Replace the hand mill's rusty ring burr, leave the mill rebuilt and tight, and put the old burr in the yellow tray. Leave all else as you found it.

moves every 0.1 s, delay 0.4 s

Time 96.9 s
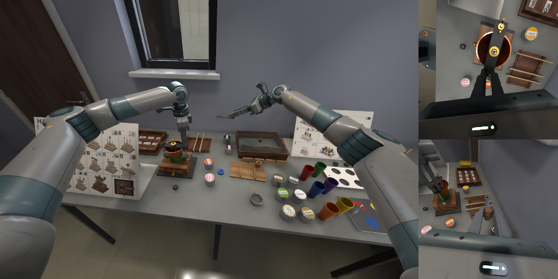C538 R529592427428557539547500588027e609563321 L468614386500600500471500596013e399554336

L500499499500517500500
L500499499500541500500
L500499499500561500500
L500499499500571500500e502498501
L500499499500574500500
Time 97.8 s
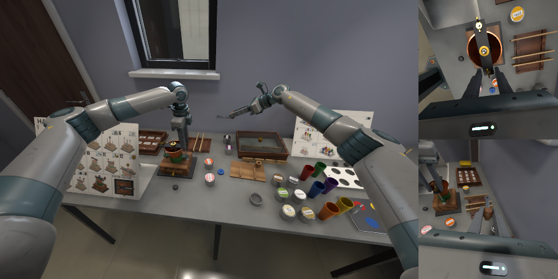C538 R529592427428557539547500588027e609563321 L468614386500600500525500597038e399555337

L500499498500577500500
L500499498500576500500
L500499499500577500500
L500499499500576500500e504500502
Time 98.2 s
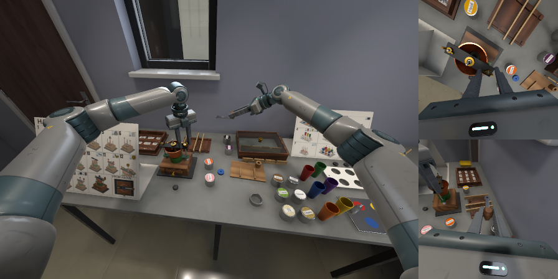C538 R529593427428557539547500588027e609564321 L468615386500600500589500545038e399555337

L500499499500576500500
L500499499500576500500
L500499499500577500500
L500499499500577500500e503499502
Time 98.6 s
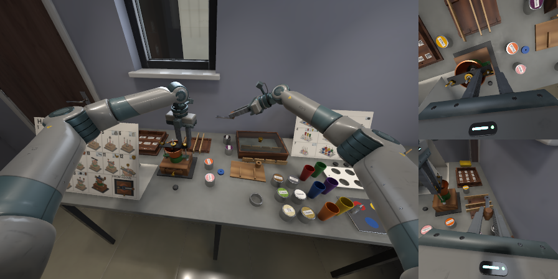C538 R529593427428557539547500588027e609564321 L468614386500600500592500462038e399555337

L500499499501577500500
L500499499501576500500
L500499499501576500500
L500499499500576500500e503500502
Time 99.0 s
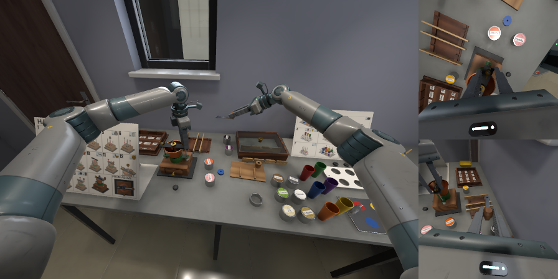C538 R529593427428557539547500588027e609564321 L468615386500600499532499405038e399555337

L500499498500577500500
L500499498500577500500
L500499499500577500500e503500502
L500499499500576500500
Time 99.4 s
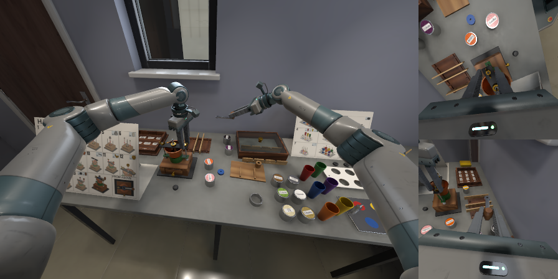C538 R529593427428557539547500588027e609564321 L468615386500600500449500414038e399555337

L500498499500576500500
L500499499500576500500e502500501
L500499499500566500500
L500499499500543500500
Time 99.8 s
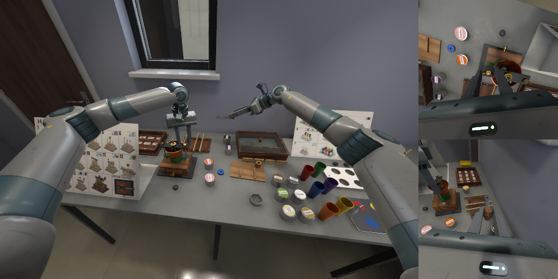C538 R529593427428557539547500588027e609564321 L468615386500600500402500482038e399554337

L500499499500522500500
hold
hold
hold
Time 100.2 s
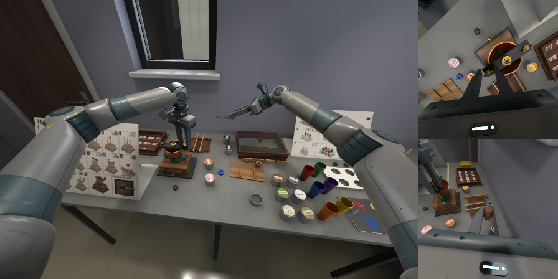C538 R529593427428557539547500588027e609564321 L468615386500600500421500561038e399554337

hold
L500499498500500500462
hold
hold
